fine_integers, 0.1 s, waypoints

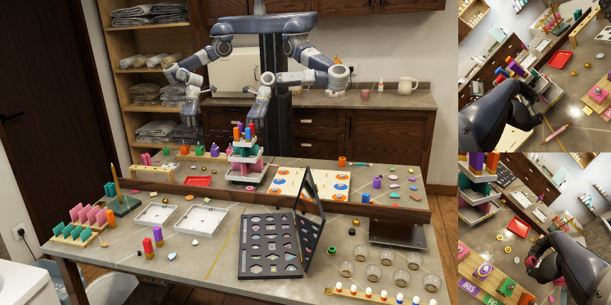R 526 -124 178, 4 1 -100, 95 30 4, 16, tips 14 28 124, 24 59 126, 6 60 126, -10 43 56, -22 42 51. L 464 157 172, 3 0 -100, -100 4 -3, 25, tips 15 -28 124, 23 -67 125, 6 -68 125, -10 -40 65, -21 -39 59. Base. Camera 1787 873 752, -77 -50 -40, -51 86 -9
52579,-12448,17843,18459,25103,514,1631,1437,2845,12396,2433,5921,12572,602,6032,12556,-990,4272,5558,-2195,4217,5074,46438,15744,17204,-21584,22515,-324,2482,1532,-2791,12388,2339,-6728,12491,615,-6816,12464,-972,-4003,6539,-2109,-3899,5939,0,0,0

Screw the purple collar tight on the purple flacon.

46797,-1397,15819,14384,27847,609,173,1638,4597,11847,2224,4959,12250,594,5227,12206,-1013,4213,5603,-2158,4222,5088,46262,27682,19043,-22004,22079,-266,2707,1532,-2591,12488,2339,-6828,12591,615,-6816,12564,-972,-4003,6639,-2041,-3897,5933,-23,11,-2
